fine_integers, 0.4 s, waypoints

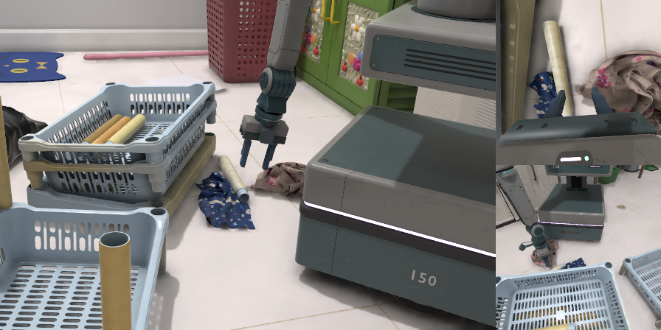R 488 -115 65, 17 6 -98, -77 -62 -17, 50. Camera -62 1146 672, 38 -83 -41, -90 -44 7
48807,-11508,6480,-27082,13093,-1993,5008

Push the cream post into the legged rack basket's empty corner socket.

55864,-12970,5094,-27454,12725,-3516,5017
